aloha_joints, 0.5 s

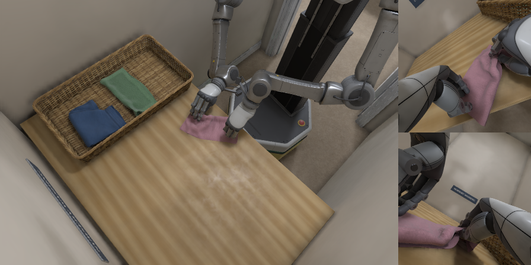R joints 31 12 -74 48 -87 -50 147, 657 33 32, 75 25 -61, 61 12 79, 0, tips 17 41 136, 26 54 136, 8 54 137, -11 52 132. L joints 19 24 -50 95 0 -76 73, 569 150 22, -10 -5 -99, -96 -26 11, 21, tips 15 -32 135, 25 -70 136, 7 -70 135, -11 -70 131. Torso joints 892. Base. Camera 1070 496 1089, -31 -34 -89, -80 60 6
[0.325, 0.418, -0.873, 1.653, 0.005, -1.323, 1.267, 0.20, 0.015, -0.032, 0.135, 0.025, -0.070, 0.136, 0.007, -0.070, 0.135, -0.011, -0.070, 0.131, 0.540, 0.212, -1.286, 0.830, -1.526, -0.873, 2.566, 0.00, 0.017, 0.041, 0.136, 0.026, 0.054, 0.136, 0.008, 0.054, 0.137, -0.011, 0.052, 0.132, 0.892, 0.000, 0.000, 0.000]

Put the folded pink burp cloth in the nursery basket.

[0.321, 0.471, -0.889, 1.667, 0.049, -1.241, 1.195, 0.21, 0.016, -0.032, 0.135, 0.025, -0.069, 0.135, 0.007, -0.069, 0.135, -0.012, -0.071, 0.131, 0.519, 0.227, -1.286, 0.867, -1.525, -0.882, 2.545, 0.00, 0.020, 0.063, 0.128, 0.022, 0.042, 0.131, 0.006, 0.046, 0.133, -0.011, 0.052, 0.132, 0.892, 0.000, 0.000, 0.000]
